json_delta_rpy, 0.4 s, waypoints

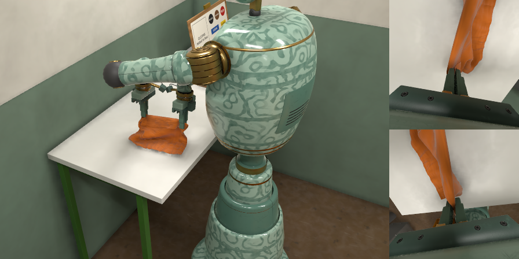R 279 104 104, -4 13 -99, 26 -96 -14, 8. L 460 155 105, -2 6 -100, -27 96 6, 3. Base. Camera -742 1105 1075, 57 -59 -57, -72 -69 0

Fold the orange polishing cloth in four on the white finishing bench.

{"right": {"position": {"x": 5.6, "y": -48.1, "z": -33.5}, "rotation": {"roll": -10.5, "pitch": -3.0, "yaw": 0.5}, "grip": 0.05}, "left": {"position": {"x": 10.1, "y": -47.3, "z": -33.2}, "rotation": {"roll": -11.0, "pitch": -3.7, "yaw": 0.3}, "grip": 0.05}}
